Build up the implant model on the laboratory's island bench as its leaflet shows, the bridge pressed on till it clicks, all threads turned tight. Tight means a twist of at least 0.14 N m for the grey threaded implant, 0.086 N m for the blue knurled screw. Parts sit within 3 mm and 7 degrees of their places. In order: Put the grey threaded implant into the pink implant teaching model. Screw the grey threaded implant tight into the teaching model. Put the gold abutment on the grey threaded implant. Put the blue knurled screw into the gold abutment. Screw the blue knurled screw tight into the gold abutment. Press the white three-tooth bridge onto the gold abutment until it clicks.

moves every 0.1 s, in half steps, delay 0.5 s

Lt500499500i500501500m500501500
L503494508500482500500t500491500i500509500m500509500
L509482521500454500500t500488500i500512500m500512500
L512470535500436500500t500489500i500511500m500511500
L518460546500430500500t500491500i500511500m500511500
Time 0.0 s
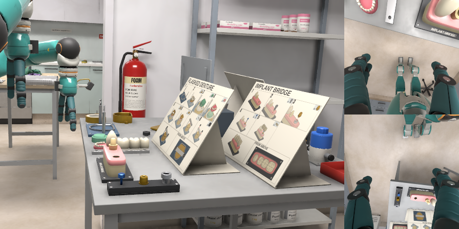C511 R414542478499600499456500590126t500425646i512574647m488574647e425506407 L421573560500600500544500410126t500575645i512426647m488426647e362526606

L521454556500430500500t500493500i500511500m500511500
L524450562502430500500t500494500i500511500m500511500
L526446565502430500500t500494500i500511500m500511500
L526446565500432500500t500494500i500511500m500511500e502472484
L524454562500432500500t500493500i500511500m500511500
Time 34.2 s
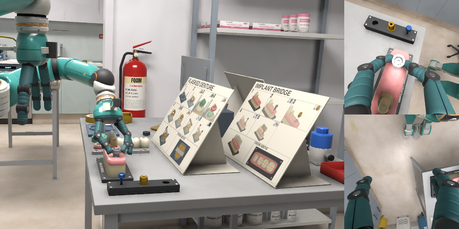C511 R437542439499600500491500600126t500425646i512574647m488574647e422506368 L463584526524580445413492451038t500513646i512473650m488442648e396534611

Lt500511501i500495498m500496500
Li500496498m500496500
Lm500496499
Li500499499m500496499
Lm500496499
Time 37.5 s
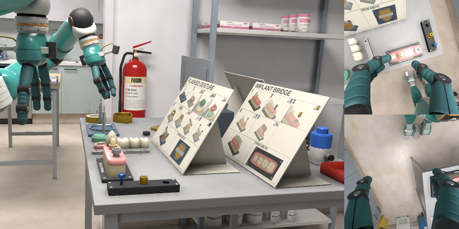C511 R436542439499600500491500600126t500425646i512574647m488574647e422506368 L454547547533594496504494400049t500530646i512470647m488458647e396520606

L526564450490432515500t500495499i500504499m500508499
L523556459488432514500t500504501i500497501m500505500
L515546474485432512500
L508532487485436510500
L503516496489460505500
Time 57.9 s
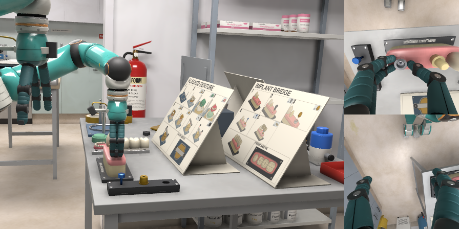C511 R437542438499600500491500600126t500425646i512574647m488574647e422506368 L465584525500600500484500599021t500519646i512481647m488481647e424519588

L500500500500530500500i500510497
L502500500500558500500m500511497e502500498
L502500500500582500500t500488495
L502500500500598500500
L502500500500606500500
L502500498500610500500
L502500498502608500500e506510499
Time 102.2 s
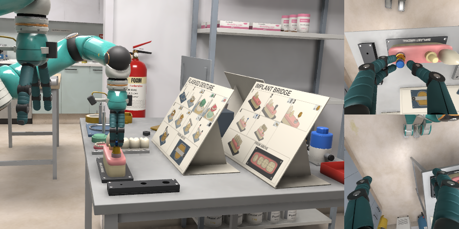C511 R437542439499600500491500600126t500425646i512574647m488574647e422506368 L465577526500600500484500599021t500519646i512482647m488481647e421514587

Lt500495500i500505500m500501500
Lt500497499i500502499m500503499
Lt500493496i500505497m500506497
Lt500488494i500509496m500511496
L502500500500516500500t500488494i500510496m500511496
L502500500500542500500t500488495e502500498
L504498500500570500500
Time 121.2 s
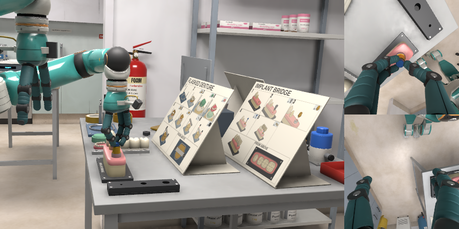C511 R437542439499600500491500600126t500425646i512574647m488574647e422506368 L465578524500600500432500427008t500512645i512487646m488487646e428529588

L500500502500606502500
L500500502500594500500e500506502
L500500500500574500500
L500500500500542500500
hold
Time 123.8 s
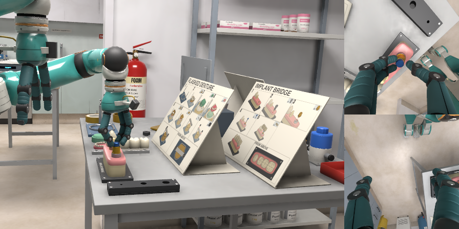C511 R437542439499600500491500600126t500425646i512574647m488574647e422506368 L465578524502600504455504411019t500518645i512482646m488482647e428528587

L504498503500392500500
L504500501500392500500
L502500504500392500500e492486501
L500500504500392500500
L500500504500392498500
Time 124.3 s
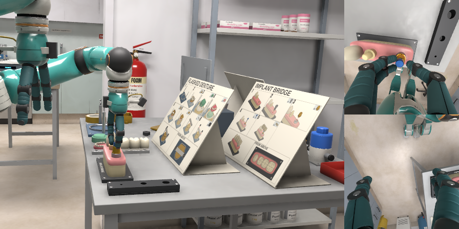C511 R437543438499600500491500600126t500425646i512574647m488574647e422506368 L466578524497600505550505414019t500519645i512482646m488482647e428524585

L500500504500394500500
L499500504500392500500e487484506
L499500504500392500500
L498498502500392500500
L496500502500392500500
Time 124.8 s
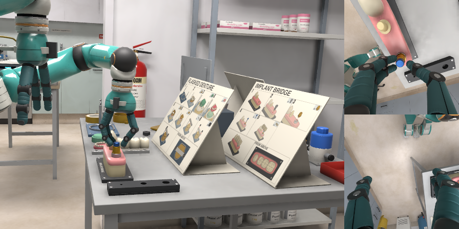C511 R437542438499600500491500600126t500425646i512574647m488574647e422506368 L466578525495600500600505496019t500519645i512482646m488482647e426522586

L496500502500392500500e484482504
L496500502500394500500
L496500500500406500500
L498500500500426500500
L500500500500458500500
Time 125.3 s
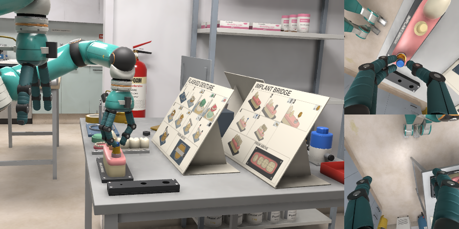C511 R437542439499600500491500600126t500425646i512574647m488574647e422506368 L466578525497600496558505581019t500519645i512482646m488482647e423518588

L500500500500484500500
hold
hold
Lt500497500i500503500m500504500
Lt500496500i500504500m500505500
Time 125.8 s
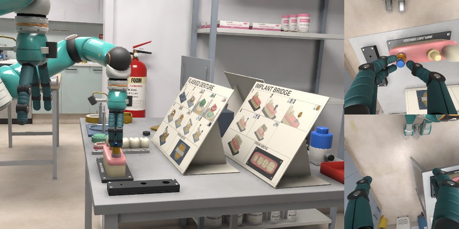C511 R437542439499600500491500600126t500425646i512574647m488574647e422506368 L465578526501600495488505599019t500519645i512482646m488482647e420515589

Lm500505500
Lt500496501i500504501m500505500
Lt500496501i500504501m500501500
Lt500501500i500505500
Lt500496498i500503498m500505498
Lt500489495i500508496m500511496
L500500500500504500500t500485493i500510495m500513495
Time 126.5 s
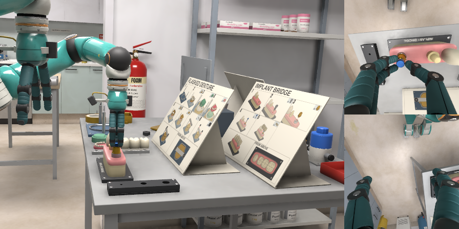C511 R437542439499600500491500600126t500425646i512574647m488574647e422506368 L465578526501600495487505599012t500515645i512485646m488486647e420515589

L500500500500530500500
L502500500500558500500i500510496
L502498500500582500500e508506497
L504498500500598500500t500486494
L504500498500606500500t500485494i500511496m500513495
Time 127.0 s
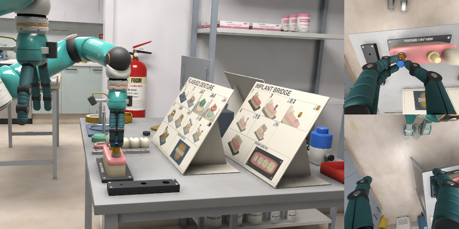C511 R437543439499600500491500600126t500425646i512574647m488574647e422506368 L465578526501600495488505599008t500513645i512488646m488488647e420515589

L504500498500608500500t500483492i500513495m500514494
L502500498500606500500t500482491i500514494m500515493
L501500496500606500500t500482491e513508490
L501498496500606500500i500515494
L501498496500606500500m500515494
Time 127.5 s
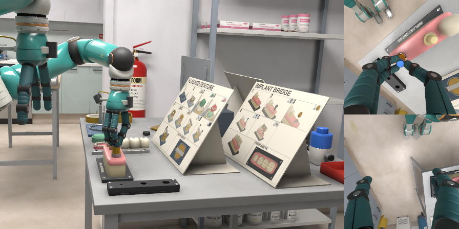C511 R437542439499600500491500600126t500425646i512574647m488574647e422506368 L466578525496600496567505574007t500513645i512488646m488489646e423518588

L500500496500606500500
L500498496500606500500e507506495
L500500496500606500500
L498500496500606500500
L498498496500606500500
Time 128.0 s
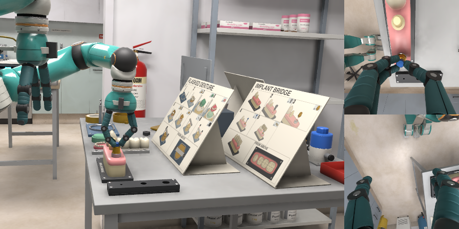C511 R437542439499600500491500600126t500425646i512574647m488574647e422506368 L466578525494600500600506495007t500512645i512488646m488489646e426522586

L498500496500608500500e500504502
L496498497500606500500
L496498499500602500500
L498500498498590500500
L498500498498574500500
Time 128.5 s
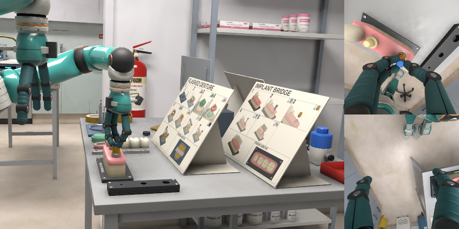C511 R437542439499600500491500600126t500425646i512574647m488574647e422506368 L466578524497600505551506414006t500512645i512488646m488489647e429525585

L498498500500566500500
L498500500500566500500
L498500500500566502500e495500507
L498500500500564502500
L498500500500564500500
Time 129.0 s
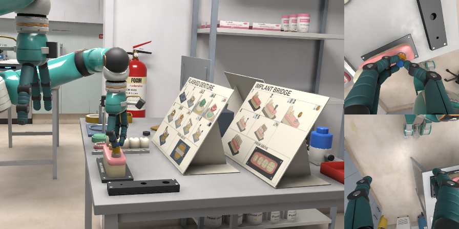C511 R437542439499600500491500600126t500425646i512574647m488574647e422506368 L465578524502600505467505406006t500512645i512488646m488489647e428527587

L498500500500562500500
L500500498500548500500
L500500498498532500500i500517492m500512494
L500500498498524500500
L500500498500496500500
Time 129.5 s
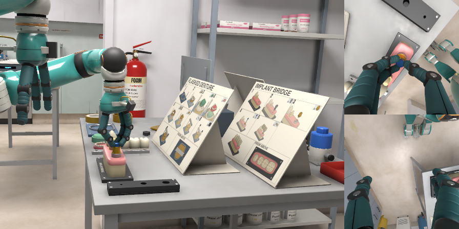C511 R437542439499600500491500600126t500425646i512574647m488574647e422506368 L465578524504600504420506441006t500512645i512488647m488490646e428529588

hold
Li500519492m500510496
hold
hold
L502500500500530500500
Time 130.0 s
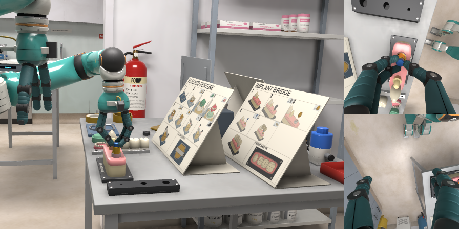C511 R437542439499600500491500600126t500425646i512574647m488574647e422506368 L464578525505600503409506460005t500512644i512486647m488492646e427530589

L502500500500556500500
L502500500500542500500
L502500498500516500500i500520491m500506497
hold
hold
L500500500
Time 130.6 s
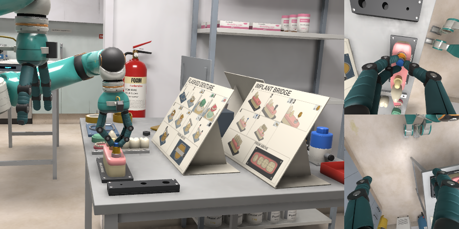C511 R437542439499600500491500600126t500425646i512574647m488574647e422506368 L464578525506600502402506479005t500512645i512486647m488494645e427531590

hold
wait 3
Li500521490m500504498
L500500500
hold
Lt500487494i500515493m500503498
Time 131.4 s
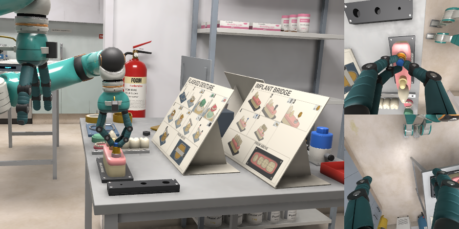C511 R437542439499600500491500600126t500425646i512574647m488574647e422506368 L464578525506600501401506485004t500512644i512486647m488495645e427531590

L500500498t500496499i500505499m500501500
L502498498t500501500i500499500m500499500
Lt500503500i500498500m500498500
Lt500503500i500497500m500496500
Lt500504500i500496500m500494500
Lt500513500i500488499m500479500
Lt500521500i500482499m500468500
L500500498t500521500i500481499m500466499
Lt500515500i500487500m500482500
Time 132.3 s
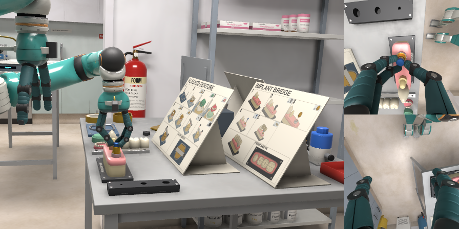C511 R437542439499600500491500600126t500425646i512574647m488574647e422506368 L464578525506600502401506485009t500514645i512483647m488494645e427531590

Lm500495501
hold
hold
L500496500
L500490500500494502500
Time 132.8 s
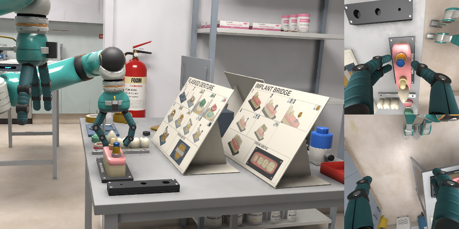C511 R437542438499600500491500600126t500425646i512574647m488574647e422506368 L465578525506600501401506486055t500535645i512465646m488462645e427531590

L498476500498470502500
L499462504498444502500
L501446522500432500500
L502440546500430502500
L503452574498428502500e458476531
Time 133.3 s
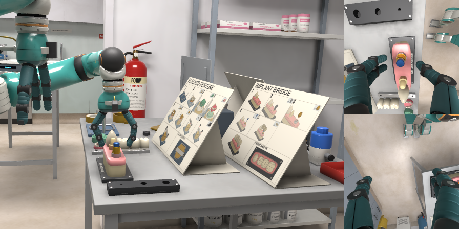C511 R437542439499600500491500600126t500425646i512574647m488574647e422506368 L464577525506600501401506485062t500540645i512461647m488461647e427531590

L508474596498430502500
L509488606500430500500
L509496608500432500500
L509498608498432500500
L509500608498430500500
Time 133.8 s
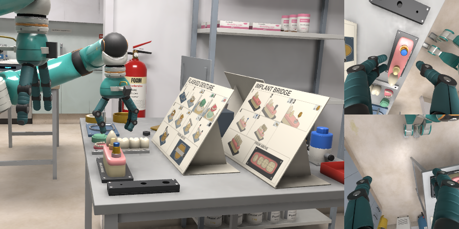C511 R437542438499600500491500600126t500425646i512574647m488574647e422506368 L465564534502600502427503431062t500540645i512461647m488461647e422525593

L509500608500430500500
L509500608500434500500e462500521
L509500608500444500500e468498516
L509500606500458500500
L509504606500478500500
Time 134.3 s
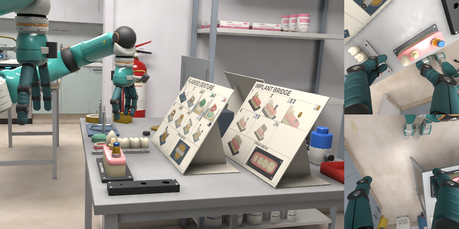C511 R437542438499600500491500600126t500425646i512574647m488574647e422506368 L467563560500600501477501403062t500540645i512461647m488461647e408526603

L509516602
L508544580
L505568556502500500500
L501578528
L501574508
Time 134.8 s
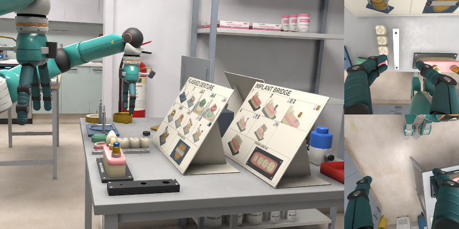C511 R437543438499600500491500600126t500425646i512574647m488574647e422506368 L469563592499600500528500404062t500540645i512461647m488461647e400527608

L500560498
L500540498
L500520500
hold
hold
